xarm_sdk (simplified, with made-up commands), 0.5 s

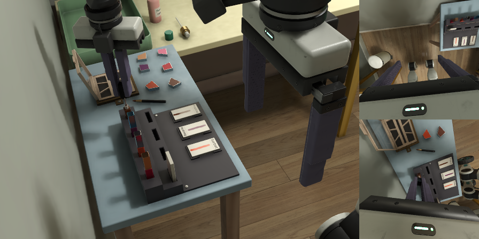R 571 -437 127, 0 2 -100, -86 52 1, 13. L 440 -18 311, 0 0 -100, 0 -100 0, 128. Base. Camera 652 300 691, -19 -71 -68, -94 34 -9
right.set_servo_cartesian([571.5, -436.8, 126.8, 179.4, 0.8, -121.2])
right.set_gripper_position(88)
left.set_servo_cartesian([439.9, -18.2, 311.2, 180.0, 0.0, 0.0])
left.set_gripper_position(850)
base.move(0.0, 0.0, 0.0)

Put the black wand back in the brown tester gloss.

right.set_servo_cartesian([572.1, -435.3, 99.6, 179.5, 2.1, -111.8])
right.set_gripper_position(56)
left.set_servo_cartesian([440.0, -18.3, 311.0, 180.0, 0.0, 0.0])
base.move(-0.1, 0.0, 0.0)
